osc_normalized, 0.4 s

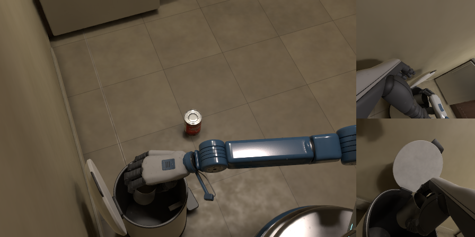R 693 5 369, 34 19 -92, 80 46 39, 69, tips 23 22 177, 30 112 178, 6 112 178, -17 107 173, -39 110 155. L 549 233 624, 33 -88 -32, -86 -43 27, 136, tips 21 15 175, 30 -148 177, 6 -149 178, -18 -150 173, -40 -147 146. Camera 395 388 1734, 20 -43 -88, -90 -43 0

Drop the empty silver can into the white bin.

[-0.003, 0.001, 0.076, 0.000, 0.000, 0.000, -0.04, 0.002, -0.101, 0.012, 0.002, 0.047, 0.007, 0.001, 0.052, 0.008, 0.000, 0.000, 0.000, 0.000, 0.007, 0.000, 0.000, 0.000, 0.000, 0.000, 0.000, 0.000, -1.00, 0.000, 0.000, 0.000, 0.000, 0.000, 0.000, 0.000, 0.000, 0.000, 0.000, 0.000, 0.000, 0.000, 0.000, 0.000]
